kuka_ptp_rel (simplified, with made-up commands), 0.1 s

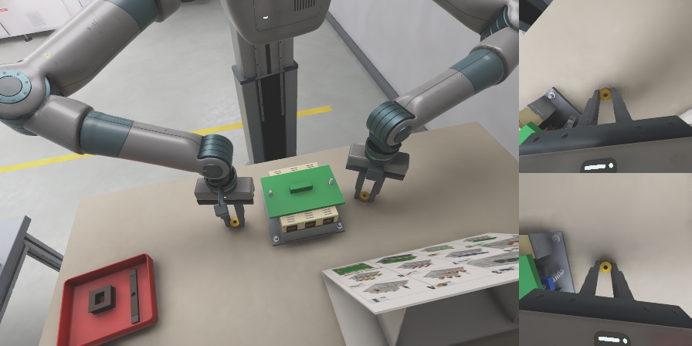R joints 75 57 -109 120 -115 68 -88, 457 -307 15, 0 0 -100, -38 -92 0, 26. L joints 72 22 -101 103 -111 77 45, 519 48 15, 0 0 -100, 65 76 0, 27. Torso joints 827. Base. Camera 851 -314 676, -61 15 -78, 34 94 -9

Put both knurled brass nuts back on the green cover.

R: PTP_REL {A1 1.45, A2 0.48, A3 0.14, A4 1.06, A5 1.26, A6 0.92, A7 -3.25}
R: GRIP(16.3)
L: PTP_REL {A1 1.07, A2 0.27, A3 0.71, A4 1.16, A5 1.11, A6 1.03, A7 0.42}
L: GRIP(16.5)
